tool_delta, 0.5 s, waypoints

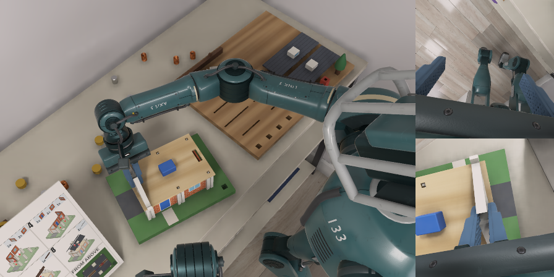R -184 987 501, 17 94 -29, -87 0 -50, 11. L -20 853 188, 0 100 0, 18 0 98, 110. Base. Camera 1114, 0 84 54, 100 0 0

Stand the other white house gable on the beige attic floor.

R500500501500500500515 L501500500 B500500500
